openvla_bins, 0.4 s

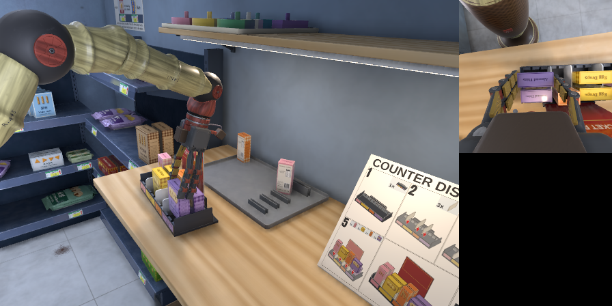R -139 91 897, -29 93 22, -52 -34 78, 78. Base. Camera 565, 2 -92 -39

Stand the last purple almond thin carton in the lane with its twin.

128 144 134 127 127 129 170 128 128 128
